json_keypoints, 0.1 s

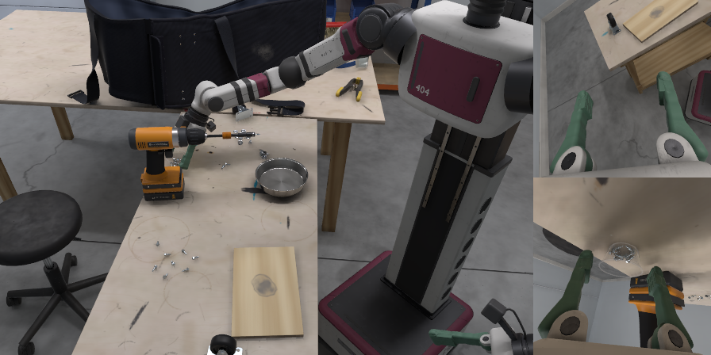R 454 -587 33, 57 -6 -82, 12 99 0, 86. L 500 302 151, 46 -66 -59, -85 -51 -9, 100. Camera 938 389 825, -50 -59 -64, -76 64 1
{"right": {"points": [386.0, -579.8, 131.0, 448.2, -640.1, 32.5, 460.5, -534.8, 32.8]}, "left": {"points": [445.0, 380.9, 222.8, 449.0, 271.0, 145.9, 551.5, 332.4, 157.0]}}

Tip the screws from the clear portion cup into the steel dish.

{"right": {"points": [388.7, -579.8, 126.3, 450.7, -640.8, 28.1, 463.3, -535.5, 27.9]}, "left": {"points": [444.6, 380.8, 222.8, 448.5, 270.8, 146.0, 551.1, 332.2, 157.2]}}
